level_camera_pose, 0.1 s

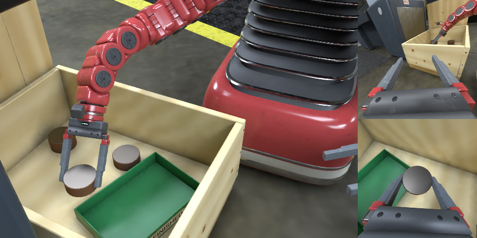R -231 613 528, -14 74 -66, -98 0 21, 74. L 294 481 429, -98 13 -13, -12 9 99, 80. Camera 791, -1 64 77, 100 1 0
R442653382486574434402500521074 L573620357402513487488509599080

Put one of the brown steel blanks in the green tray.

R455651378500573432400500500063 L573620357402512487488509599080
